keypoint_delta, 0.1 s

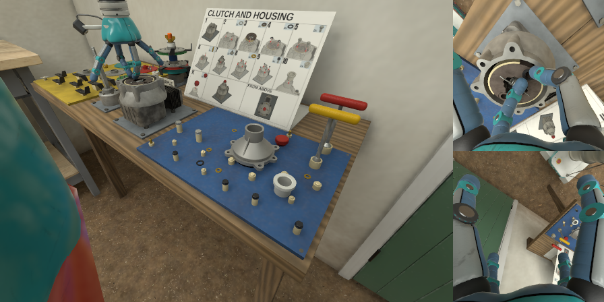R 394 -212 -61, 0 100 0, -68 0 73, 126, tips 0 -73 123, 72 0 123, 0 72 123, -72 0 123. L -252 158 546, -1 100 0, -78 -1 62, 8, tips 0 11 123, 94 0 110, 0 -11 123, -94 0 110. Base. Head 47 37. Camera 1090, 0 61 79, 100 0 0

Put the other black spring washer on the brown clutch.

L499500500497500504504501498t500501500i501500499m500499500r498500498 B500500500 E500500
